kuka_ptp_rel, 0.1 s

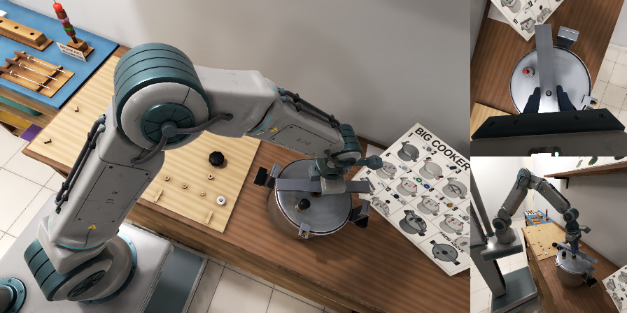R joints 27 33 -28 96 16 39 7, 446 -447 1002, 12 -26 -96, -92 -38 -1, 32. Torso joints 533. Base. Camera 100 -247 1626, 46 7 -88, 36 -93 11

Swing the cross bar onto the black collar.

PTP_REL {A1 0.12, A2 0.25, A3 0.15, A4 0.10, A5 0.14, A6 -0.35, A7 -0.10}
GRIP(0.1)
